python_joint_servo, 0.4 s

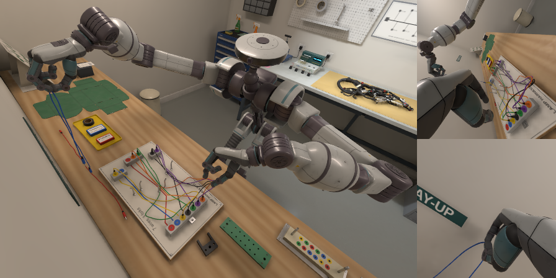R joints 135 45 -71 88 -124 72 -138, 928 -250 450, 43 -1 -91, 91 0 43, 0, tips 24 50 134, 28 65 135, 9 56 78. L joints 116 73 -68 124 102 -49 -51, 664 206 224, 59 -11 -80, 2 99 -12, 9, tips 21 -37 153, 23 -79 155, 9 -54 93. Torso joints 353. Base. Camera 1007 428 777, -59 -45 -67, -67 73 11
right.servo_j([2.364, 0.784, -1.238, 1.529, -2.164, 1.256, -2.404])
right.gripper.move(0.000)
right.move_thumb(0.024, 0.050, 0.134)
right.move_index(0.028, 0.065, 0.135)
right.move_middle(0.009, 0.056, 0.078)
left.servo_j([2.017, 1.273, -1.181, 2.166, 1.776, -0.848, -0.895])
left.gripper.move(0.009)
left.move_thumb(0.021, -0.037, 0.153)
left.move_index(0.023, -0.079, 0.155)
left.move_middle(0.009, -0.054, 0.093)
torso.move(0.353)
base.move(0.000, 0.000, 0.000)

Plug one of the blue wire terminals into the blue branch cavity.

right.servo_j([2.474, 0.714, -1.209, 1.433, -2.105, 1.345, -2.466])
right.move_thumb(0.028, 0.073, 0.119)
right.move_index(0.032, 0.046, 0.122)
left.servo_j([2.085, 1.030, -1.252, 2.145, 1.518, -0.851, -0.596])
left.gripper.move(0.010)
